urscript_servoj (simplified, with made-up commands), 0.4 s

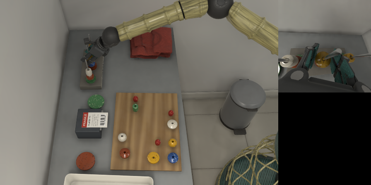R joints 110 25 48 58 -81 -41 42, 1117 -289 116, 61 -6 -79, -10 -99 0, 45. Torso joints 584. Base. Camera 688 596 1234, 10 -54 -84, -98 -18 -1
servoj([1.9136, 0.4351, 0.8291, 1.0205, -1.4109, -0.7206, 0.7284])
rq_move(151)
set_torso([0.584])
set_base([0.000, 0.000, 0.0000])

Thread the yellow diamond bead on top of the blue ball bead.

servoj([1.9128, 0.4343, 0.8301, 1.0184, -1.4090, -0.7215, 0.7264])
rq_move(126)
set_base([0.000, 0.000, 0.0001])
